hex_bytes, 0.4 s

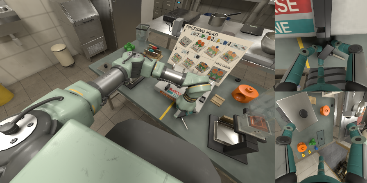R 499 114 97, 35 83 43, 89 -44 12, 142, tips 0 -82 147, 71 41 147, -71 41 147. L 239 551 276, 0 100 0, 97 0 -25, 40, tips 0 40 146, 4 -2 144, -35 -21 146. Base. Head 27 52. Camera 568, 0 79 61, 100 0 0

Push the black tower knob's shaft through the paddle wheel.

80080080080080080000080080080080080080080080080080780276C800800800D2580080080080B7FA8117F980F7FA800800800800800
